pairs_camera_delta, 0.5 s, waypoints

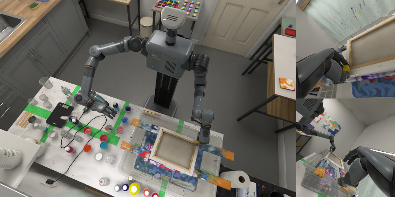R -251 103 1068, 57 59 57, 71 0 -70, 55, tips 17 11 124, 27 82 125, 6 83 125, -16 82 121. L 352 305 1096, -5 56 83, 1 -83 56, 4, tips 16 -36 122, 25 -64 126, 6 -47 122, -14 -43 56. Base. Camera 1365, 1 -46 -89

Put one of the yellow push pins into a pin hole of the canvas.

R: position x=+0 y=+0 z=+0 rotation rx=-0.3 ry=-0.1 rz=-0.3 thumb thumb_x=+0 thumb_y=-1 thumb_z=+0 index index_x=+0 index_y=+0 index_z=+0 middle middle_x=+0 middle_y=+0 middle_z=+0 | L: position x=-28 y=-26 z=-27 rotation rx=+0.9 ry=-0.3 rz=+0.1 grip=+44 thumb thumb_x=+1 thumb_y=+22 thumb_z=+1 index index_x=+1 index_y=-14 index_z=-2 middle middle_x=+0 middle_y=-28 middle_z=+2 ring ring_x=+0 ring_y=+3 ring_z=+9 | base forward=+0 left=+0 turn_left=+0.0
